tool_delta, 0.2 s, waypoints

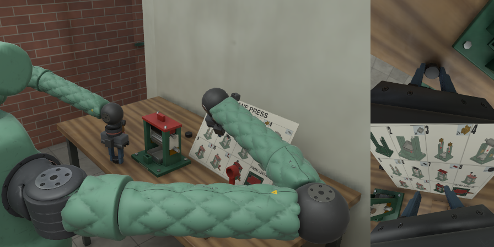R 155 580 1137, 29 82 49, 85 1 -52, 58. L -289 767 1290, 0 100 0, 88 0 -48, 35. Base. Camera 784, 0 42 91, 100 0 0

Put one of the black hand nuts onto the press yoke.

R500500500500500499500 L500500494500499500466 B500500500
